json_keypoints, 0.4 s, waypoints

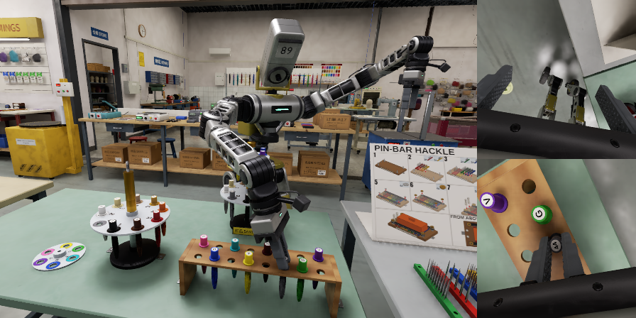R 612 -419 116, 29 19 -94, 55 -83 0, 15. L 489 290 440, 1 0 -100, 23 -97 0, 110. Base. Camera 966 -772 477, -81 52 -26, 54 84 2
{"right": {"points": [577.7, -441.9, 228.9, 602.6, -404.5, 116.3, 621.7, -433.2, 116.2]}, "left": {"points": [488.6, 290.1, 559.9, 504.2, 227.1, 439.9, 474.3, 353.6, 440.0]}, "base": [0.0, 0.0, 0.000]}

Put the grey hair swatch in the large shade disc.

{"right": {"points": [578.1, -441.9, 267.8, 603.2, -405.3, 155.1, 621.1, -432.1, 155.0]}, "left": {"points": [488.6, 290.8, 560.4, 503.5, 227.8, 440.3, 473.9, 354.4, 440.6]}, "base": [-0.5, 0.0, 0.000]}
